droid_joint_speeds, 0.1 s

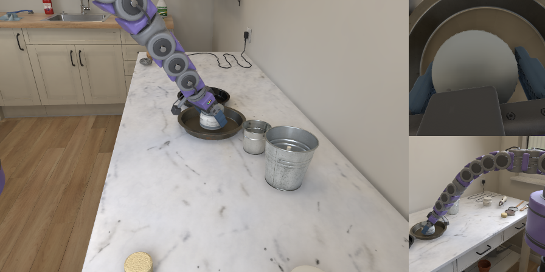R joints -41 30 4 13 19 2 -22, 659 450 34, 46 34 -82, 59 -81 0, 94. Torso joints 271. Base. Camera 561 -482 487, 7 87 -49, 100 -6 3

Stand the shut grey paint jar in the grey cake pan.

[0.10, -0.06, -0.07, 0.07, 0.04, -0.04, -0.02, 0.00, 0.000, 0.000, 0.000, 0.00]
